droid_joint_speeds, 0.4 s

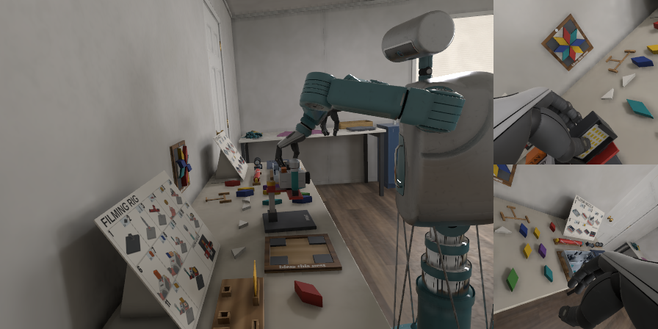R joints 119 63 -91 139 74 -106 105, 407 -278 286, 0 0 -100, 82 -57 0, 31, tips 15 24 124, 24 69 126, 7 70 125. L joints 113 1 -109 89 68 -84 112, 535 -17 196, 4 0 -100, -93 -35 -4, 14, tips 16 -30 124, 23 -59 126, 6 -59 125. Torso joints 292. Base. Camera 193 1166 454, 39 -90 -19, -92 -38 -8

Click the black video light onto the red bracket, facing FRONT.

[0.00, 0.00, 0.00, 0.00, 0.00, 0.00, 0.00, 0.67, 0.000, 0.000, 0.000, 0.000, 0.000, 0.000, 0.000, 0.000, 0.000, -0.03, 0.00, -0.02, 0.00, -0.03, 0.01, 0.02, 1.00, 0.000, 0.000, 0.000, 0.000, 0.000, 0.000, 0.000, 0.000, 0.000, -0.001, 0.000, 0.000, 0.000]
